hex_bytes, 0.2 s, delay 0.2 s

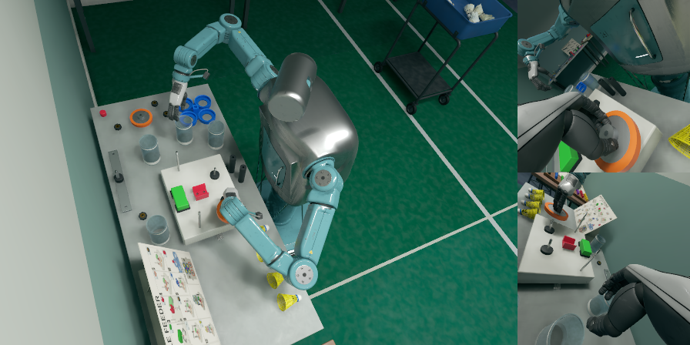R -171 1108 927, 0 100 0, -36 0 -93, 44, tips 15 17 124, 21 77 126, 4 76 125. L 55 1171 554, 0 100 -1, 16 -1 -99, 22, tips 16 -27 124, 22 -64 125, 4 -64 126. Base. Camera 1330, 11 85 52, 99 -13 0

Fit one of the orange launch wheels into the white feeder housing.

8008008008008008008AE8008008008008008008008008007E7701827800800800ED2800800800800800800800800800800800800
